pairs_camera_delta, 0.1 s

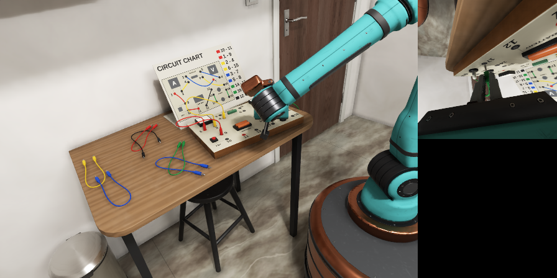R 238 -87 959, 28 6 96, -96 0 28, 10. Base. Camera 1298, -15 -84 -52

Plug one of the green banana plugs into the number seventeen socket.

position x=+1 y=+5 z=+3 grip=-10 | base forward=+0 left=+0 turn_left=+0.0
